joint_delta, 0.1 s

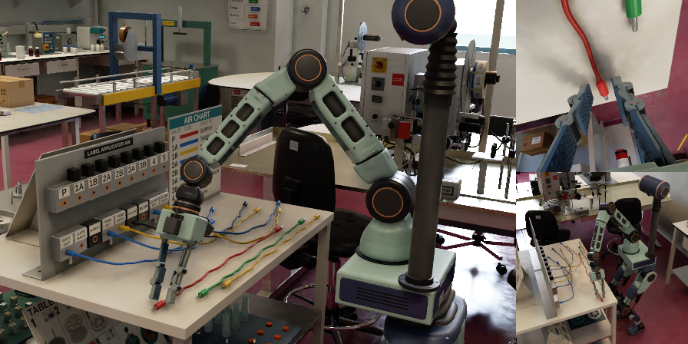R joints -5 34 30 110 16 27 -73, 437 356 32, 1 46 -89, -100 2 -1, 30. Torso joints 317. Base. Camera -333 1477 678, 42 -87 -26, -89 -44 3

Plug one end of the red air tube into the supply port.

R488515495496496487504500 B500500500
